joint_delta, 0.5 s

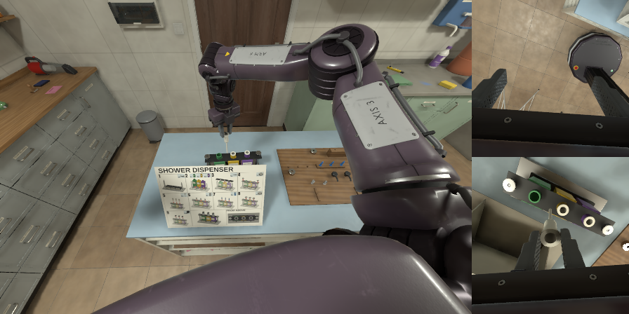R joints 109 14 -120 65 -75 27 123, 599 -125 299, 0 0 -100, 30 -95 0, 25. L joints 17 137 -17 112 -76 43 103, 326 485 457, 0 0 -100, 0 -100 0, 110. Torso joints 907. Base. Head -17 52. Camera 128 -20 751, 59 -19 -79, -30 -95 0

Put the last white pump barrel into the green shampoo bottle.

R474415486407508527488476 L502500501503500500503500 B500500500 E501500
